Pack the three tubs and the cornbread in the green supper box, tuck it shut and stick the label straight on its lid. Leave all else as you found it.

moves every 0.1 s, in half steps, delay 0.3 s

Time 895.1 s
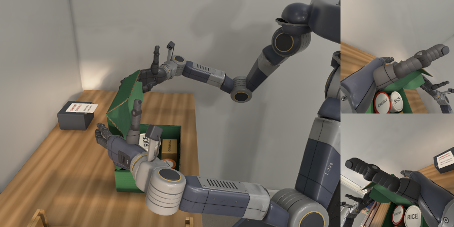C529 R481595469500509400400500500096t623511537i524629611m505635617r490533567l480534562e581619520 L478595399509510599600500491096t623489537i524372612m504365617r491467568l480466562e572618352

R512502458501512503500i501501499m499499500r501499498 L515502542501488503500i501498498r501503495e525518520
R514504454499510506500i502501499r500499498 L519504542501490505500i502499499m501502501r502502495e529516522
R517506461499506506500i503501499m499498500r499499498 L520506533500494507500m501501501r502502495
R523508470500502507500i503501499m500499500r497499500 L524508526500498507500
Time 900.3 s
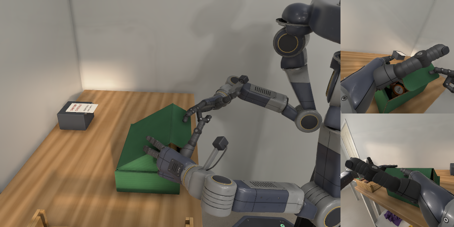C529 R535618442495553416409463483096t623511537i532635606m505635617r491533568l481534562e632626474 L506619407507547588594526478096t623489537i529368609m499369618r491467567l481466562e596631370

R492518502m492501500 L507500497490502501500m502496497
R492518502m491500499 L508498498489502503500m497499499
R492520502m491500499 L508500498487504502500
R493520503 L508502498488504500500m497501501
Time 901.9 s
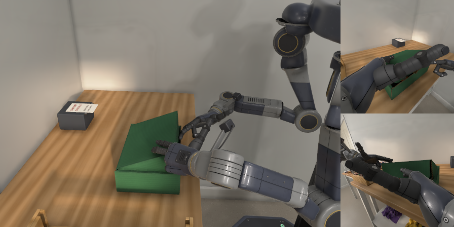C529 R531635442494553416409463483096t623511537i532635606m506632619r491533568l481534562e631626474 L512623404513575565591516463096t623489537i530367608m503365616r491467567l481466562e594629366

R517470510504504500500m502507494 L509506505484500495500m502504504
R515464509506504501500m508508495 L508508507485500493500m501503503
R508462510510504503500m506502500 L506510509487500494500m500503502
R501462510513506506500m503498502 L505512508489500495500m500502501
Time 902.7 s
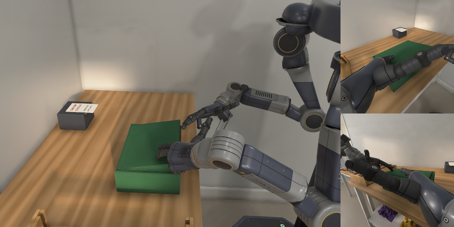C529 R535627445489560421409463484096t623511537i532635606m504637615r491533568l481534562e635624472 L514626404516585549593504463096t623489537i530366607m505366618r491467567l481466562e592629364

R490464508520514510500 L501518505494500499500m498502502
R490468508520514510500 L502516504m498504504
R491472506516512508500 L501516503m498504504
R495480504510508506500 L501514503m499504504
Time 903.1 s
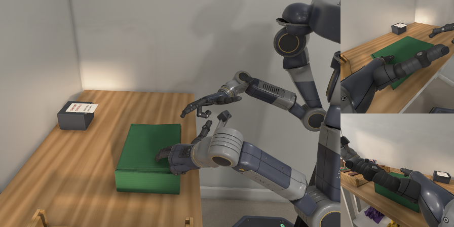C529 R532618448477570433410458487096t623511537i532635606m504635616r491533568l481534562e636624472 L515630405517588544593501462096t623489537i530367608m504362613r491467567l481466562e593629365

L501514503m500505504
R500498500502500501500 L501514503498502496500m499506505
L501514503m498508506
Lm496510506
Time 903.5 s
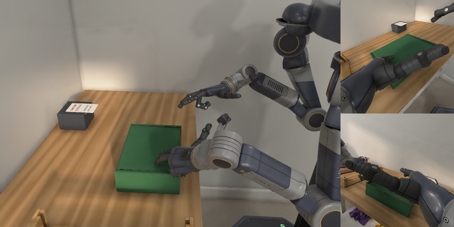C529 R530613449468576443412455490096t623511537i532635606m504635616r491533568l481534562e636624473 L515632405516589543593502462096t623489537i530367608m504362614r491467567l481466562e595630367

Lm495513507
Lm493513507
Lm492513507
Lm491513507
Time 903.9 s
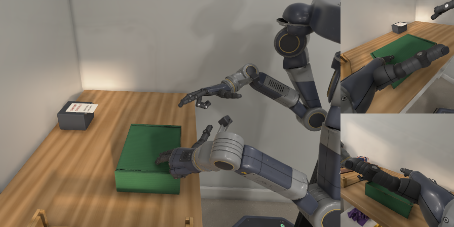C529 R530612449467576445412454490096t623511537i532635606m504635616r491533568l481534562e636625473 L515633405514590542593504462096t623489537i530367608m506361615r491467567l481466562e596630368

R499500502
Rt498496510i498493506m501485507r499507498l498505498
Rt484484540i493475516m502476509r499505496l499504497
Rt460477562m502478507r499504498l499503498 Lm494513507
Rt431480564m501487502r500502501l500501500 Lm495513507
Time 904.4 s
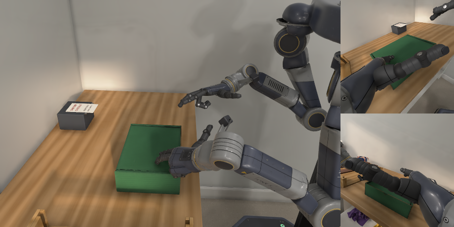C529 R530612450467576444412454490096t623511538i531634607m504634617r491534567l481534562e636625473 L515633405513590543592505462096t623489537i530367608m503363615r491467567l481466562e596630368

Rt410493545i498492504m500494501r500501501
Rm500497500r500501501 Lm496513507
Lm497512507
Rt489502501
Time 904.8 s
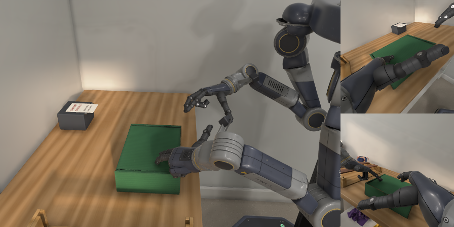C529 R530612450467576445412454490096t567484611i525610622m506608625r490540565l479538559e635625474 L515633405513590543592505462096t623489537i530367608m503363615r491467567l481466562e596630368

Lm497512507
R499500502t498503501i500495501m500497500
R476502509505506503500t500510501i500486501m500489500 L499496502497504489500
R444504520510510506500t500516501i500486501m500488500 L492476498500508488500m495512507
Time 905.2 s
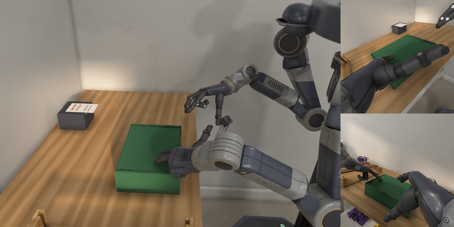C529 R530612450467576444412454490096t516488623i524606624m506606625r490540566l479539560e635625474 L515633405513590543592505462096t623489537i530367608m504363615r491467567l481466562e596630368

R418504527514514508500t500513500i500488500m500488500 L478470489501516491500m497512506
R403504532515518509500t500512500i500489500m500488500 L464472483502524492500m500503501e426460429
R397504535517520510500t500506500i500490500m500488500 L457476478503528495500m503494497e423452434
R397506535519520511500t500507500i500496500m500495500 L456480476505530496500m503491496
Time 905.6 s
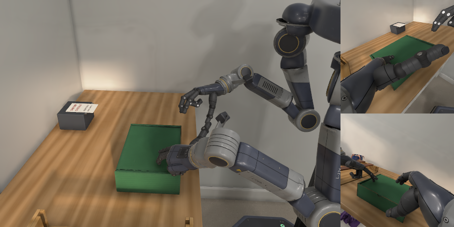C529 R524613452463577449413452491082t515498624i524593626m506596625r490540566l479539560e630627477 L514630405517589542591502459096t623489537i530367608m502371620r491467567l481466562e592629364

R398506536518520513500t500505500i500498500m500495500 L455482477505532496500m502493496
R397506535518520513500t500501500m500499500 L455484477504532498500
R395506534519520511500t500509499i500494499m500494499r500500499l500501499 L455484477504530498500m501498499
R397506535519520511500t500502500i500499500m500499500r499500500l500501500 L457486478504528498500
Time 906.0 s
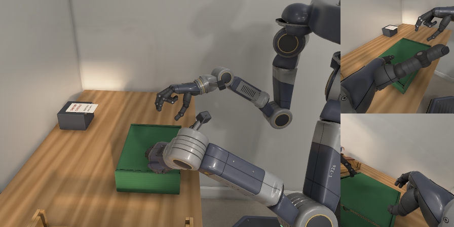C529 R497615460450580467416446497057t515510624i524582626m506583625r490540566l479539560e610632490 L504625399531587539579499439096t623489537i530367608m503368618r491467567l481466562e576619350

R397506535516520512500 L473490486504518498500
R398508534516518512500r500500501
R407508537515516509500l500499500
R420512540514514508500t500499500 L503500502499500502500
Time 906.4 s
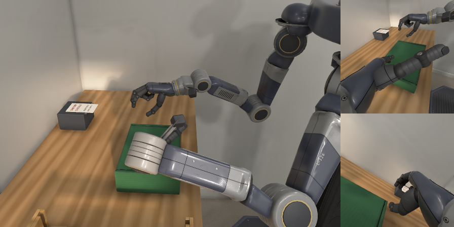C529 R473616469439578487421439501049t515515624i524579625m506579625r490540566l479540559e592630499 L494622394541585533563500422096t623489537i530367608m504365617r491467567l481466562e560607346

R438518544
R454524549502504504500e475484518
R462528554
R465528554
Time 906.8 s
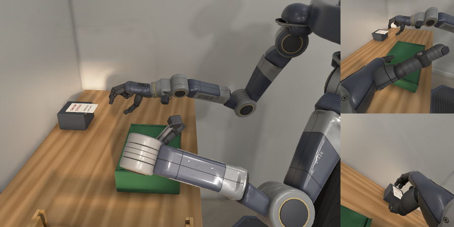C529 R452618477434575502425434503052t515514624i524580626m506580625r490540566l478539560e577625500 L494621394541585533562500422096t623489537i530367608m504365617r491467567l481466562e559606346

R465526554
R465526554500500500500
R466524552
R471522548
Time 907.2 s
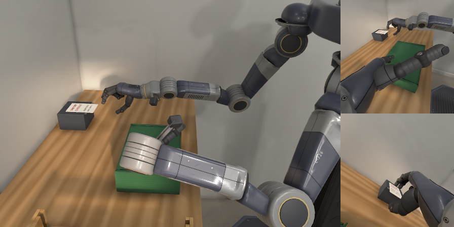C529 R444624487433574503426433503052t515513624i524580626m506580625r490540566l478539560e572621504 L494621394541585533562500422096t623489537i530367608m504365617r491467567l481466562e559606346

R482514529
R495504511 L503498499
hold
hold
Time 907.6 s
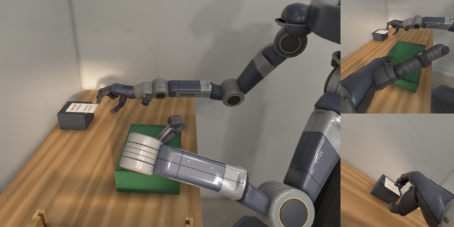C529 R435630499433574503426433503052t515513624i524580626m506580625r490540566l478539560e567617509 L494622394541585533562500422096t623489537i530367608m504365617r491467567l481466562e559606346

R487504502t500503500i500497500m500498500
R471512501t500505500i500495500m500495500
R465512500t500505500i500495500
R465508500t500504500i500495500m500495500
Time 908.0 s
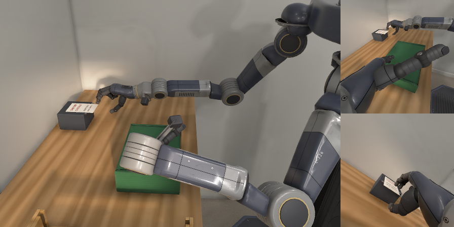C529 R435630500433574503426433503052t515514624i524580626m506580625r490540566l478539560e566616509 L494621394541585533562500422096t623489537i530367608m504365617r491467567l481466562e559606346

R468504502t500504500i500495500m500495500
R473500502t500504500i500494500m500495500
R478498501t500504500i500494500m500495500
R486498501t500504500i500494500m500495500
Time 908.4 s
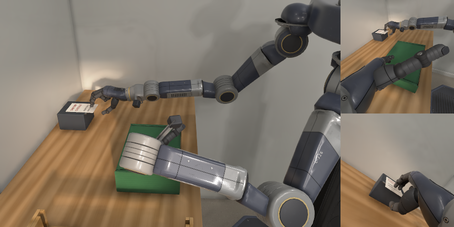C529 R427633500433574503426433503041t515519624i524574626m506575625r490540566l478539560e559612505 L494622394541585533562500422096t623489537i530367608m504365617r491467567l481466562e559606346

R493498500t500504500i500494500m501495500
Rt500504500i500494500m501495500
R503496502t500504500i500494500m500495500
R503496502t500505500i500494500m500495500
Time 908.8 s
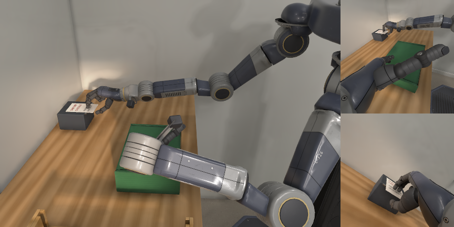C529 R421633500433574503426433503028t515524624i524566626m506568625r490540566l478539560e553608502 L494621394541585533562500422096t623489537i530367608m504365617r491467567l481466562e559606346

R503496502t499505500m500495500
Rt499505500i500499499m500495500
R504496500t500505500m500495500
Rt500505500m500500499
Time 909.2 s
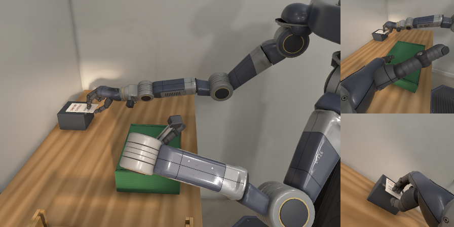C529 R421633500433574503426433503016t516529624i524560626m506561625r490540566l478539560e553607502 L494621394541585533562500422096t623489537i530367608m504365617r491467567l481466562e559606346

Rt500506500m500500499
R502498501t500507499
Rt501505498i500499500m500497499r500500499
R499494502t501508497i499497499m499494498r500500498l501501498
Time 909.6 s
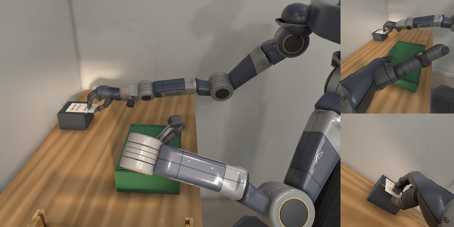C529 R422632500433574503426433503012t515533625i524559625m507560626r490540566l478539560e553607502 L494621394541585533562500422096t623489537i530367608m504365617r491467567l481466562e559606346

Rt501510497i499496499m499493498r500500497
Rt501510497i499496499r500500497l501501497
Rr500500497
Ri499496498m500493497r500500497l500500498
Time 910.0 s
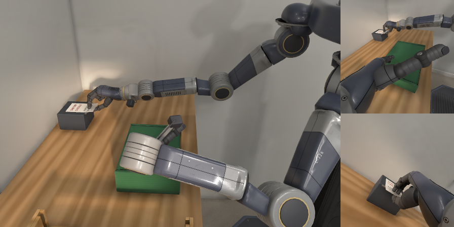C529 R421632500433574503426433503006t514537624i523558625m506559625r490540565l479539558e553607502 L494621394541585533562500422096t623489537i530367608m504365617r491467567l481466562e559606346

R502502501r500500497l500500498
R499490502t501504499r500500497l500500498
R496476502r500501497l500501498
R492464502m500496498l500501498
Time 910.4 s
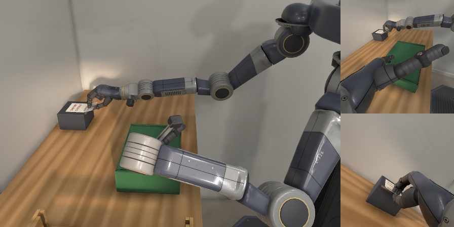C529 R421631500433574503426433503001t515541623i523557624m506558625r490540561l479540555e553607502 L494621394541585533562500422096t623489537i530367608m504365617r491467567l481466562e559606346

R492456502t501505499i500498500r500501498l500501498
R495450501l500501498
R497448501r500501498
R502442501i500496499m499497499
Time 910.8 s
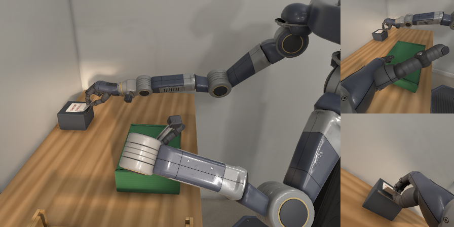C529 R420627500433574503426433503000t515542622i522555623m506555624r490541558l478541553e551605505 L494622394541585533562500422096t623489537i530367608m504365617r491467567l481466562e559606346

R509440501t500505498r499501499
R528438496m500496499r499502499
R548444487e526516527
R564468460501500503500t500506498r500501500e537540504
